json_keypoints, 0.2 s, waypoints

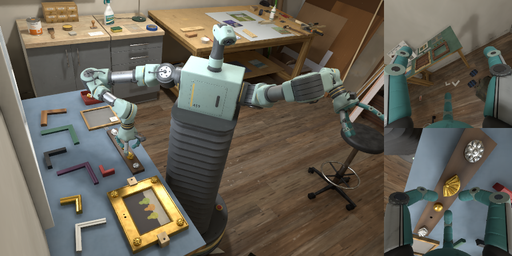R 269 -328 51, 0 0 -100, 73 -68 0, 44, tips 0 -29 132, 26 15 132, -25 15 132. L 199 620 441, 61 64 -46, 72 -70 -3, 142, tips 0 82 147, 71 -41 147, -71 -41 147. Base. Camera 1240 133 1053, -78 -13 -62, -25 96 12
{"right": {"points": [269.2, -327.9, 170.8, 245.9, -306.8, 50.7, 292.4, -349.9, 50.8], "thumb": [0.0, -29.3, 132.1], "index": [26.3, 15.1, 132.4], "middle": [-25.5, 15.1, 132.0]}, "left": {"points": [125.7, 542.2, 496.7, 256.6, 563.0, 438.4, 140.5, 676.0, 443.5], "thumb": [0.0, 82.0, 146.6], "index": [71.1, -41.0, 146.5], "middle": [-71.1, -41.0, 146.5]}, "base": [0.0, 0.0, 0.000]}

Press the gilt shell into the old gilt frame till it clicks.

{"right": {"points": [271.5, -324.8, 169.4, 246.7, -302.2, 49.4, 296.3, -348.1, 49.5], "thumb": [0.0, -32.3, 132.1], "index": [27.3, 16.1, 132.4], "middle": [-27.5, 16.1, 132.0]}, "left": {"points": [126.0, 542.4, 496.6, 256.9, 563.2, 438.2, 140.9, 676.2, 443.4]}}
